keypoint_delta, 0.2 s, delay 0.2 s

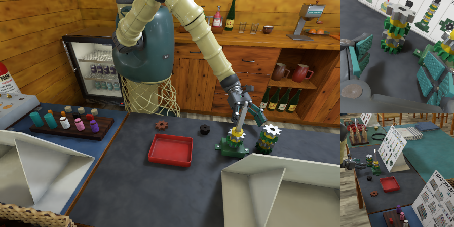R 328 445 531, 21 36 -91, -98 0 -22, 87. Camera 500, 0 60 80, 100 0 0

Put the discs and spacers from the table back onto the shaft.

R500508501511495508514495497
